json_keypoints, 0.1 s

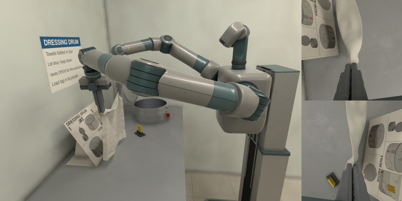R 709 -137 362, 0 21 -98, 100 0 0, 2. L 708 157 361, 1 -21 -98, -100 0 -1, 2. Base. Camera 346 956 667, 14 -94 -31, -99 -14 -4
{"right": {"points": [709.0, -162.3, 479.4, 697.9, -137.2, 362.1, 719.8, -137.2, 362.1]}, "left": {"points": [707.1, 182.3, 478.5, 696.9, 157.3, 361.1, 718.6, 157.3, 361.2]}, "base": [0.0, 0.0, 0.000]}

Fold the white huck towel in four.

{"right": {"points": [709.1, -162.2, 479.4, 698.9, -137.1, 362.1, 718.9, -137.1, 362.1]}, "left": {"points": [707.2, 182.3, 478.4, 697.8, 157.3, 361.0, 717.8, 157.3, 361.1]}, "base": [0.1, 0.0, 0.000]}
